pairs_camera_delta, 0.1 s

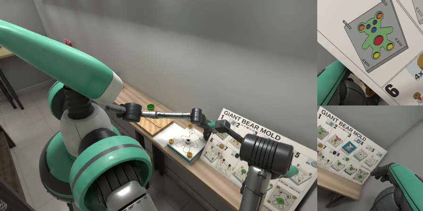R 263 191 466, 3 80 60, 83 -35 43, 96, tips 15 -12 123, 21 106 124, 4 106 125, -13 107 122, -28 104 102. L 280 177 989, 3 80 60, -83 36 -43, 21, tips 15 -29 124, 23 -65 125, 6 -66 125, -10 -40 65, -22 -39 59. Base. Camera 810, -3 -80 -60

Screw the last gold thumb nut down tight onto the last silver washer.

R: position x=+0 y=-1 z=+0 | L: position x=-1 y=-1 z=+2 rotation rx=+0.9 ry=+21.0 rz=+16.0 grip=-16 thumb thumb_x=+1 thumb_y=-10 thumb_z=-3 index index_x=+0 index_y=+3 index_z=-1 middle middle_x=+0 middle_y=+5 middle_z=-2 ring ring_x=+0 ring_y=+0 ring_z=-3 little little_x=+1 little_y=+0 little_z=-3 | base forward=+0 left=+0 turn_left=+0.0
